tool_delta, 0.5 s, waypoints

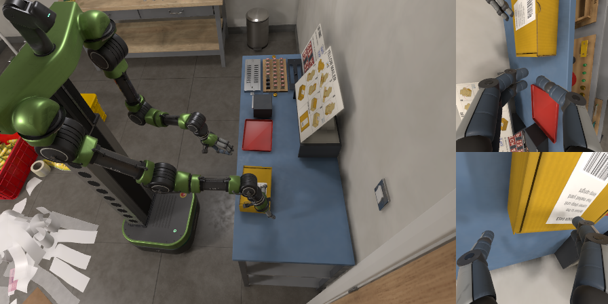R 76 1265 541, 30 88 37, -26 -30 92, 126, tips 0 -73 145, 12 71 147, -12 72 146. L -102 1208 793, 78 56 -29, -52 83 19, 13, tips 0 15 145, 12 -14 147, -12 -14 147. Base. Camera 2155, -7 83 55, 100 9 0

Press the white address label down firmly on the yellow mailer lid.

R500499500500500500499t500500500i500500500m500499500 L428485467498490494499t500500500i500500500m500500500 B501500500
